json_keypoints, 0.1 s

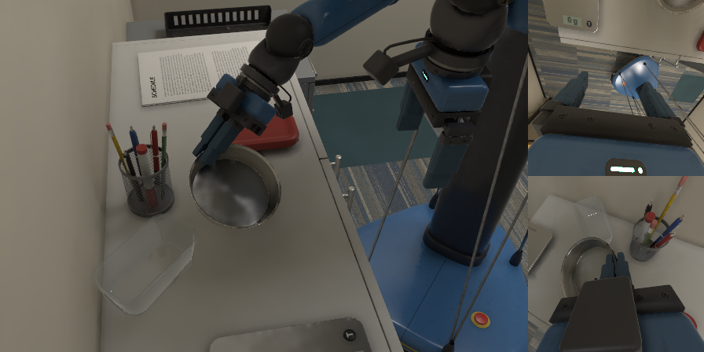R 538 -334 127, 74 -20 -65, -21 -97 7, 7. L 491 -18 267, 1 -4 -100, -74 -67 2, 94. Camera 1016 107 707, -59 -41 -70, -57 82 1
{"right": {"points": [449.5, -309.0, 204.8, 540.7, -320.3, 126.4, 534.9, -347.0, 128.3]}, "left": {"points": [489.6, -12.8, 386.4, 449.0, -56.2, 267.6, 533.2, 20.7, 265.5]}}

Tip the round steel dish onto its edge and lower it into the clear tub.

{"right": {"points": [487.6, -303.9, 238.4, 576.6, -327.7, 161.0, 574.0, -346.8, 166.4]}, "left": {"points": [489.9, -12.6, 386.2, 449.3, -56.0, 267.3, 533.5, 20.9, 265.2]}}
